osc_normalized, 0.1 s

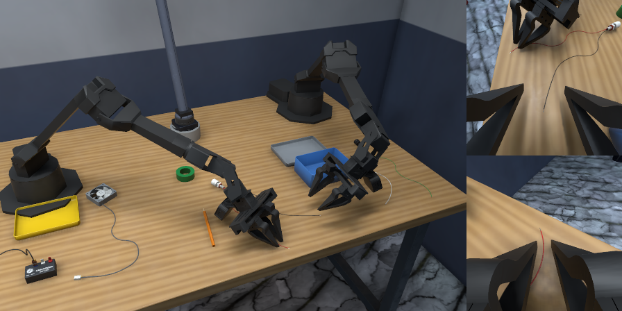R 555 -29 11, 61 29 -74, 43 -90 0, 18. L 532 113 56, -18 -63 -76, -96 27 0, 53. Camera 1064 -459 699, -71 43 -56, 52 85 0

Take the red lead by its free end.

[0.010, -0.009, 0.000, 0.001, -0.006, -0.005, 0.73, 0.000, 0.000, 0.000, 0.000, 0.000, 0.000, -0.61]
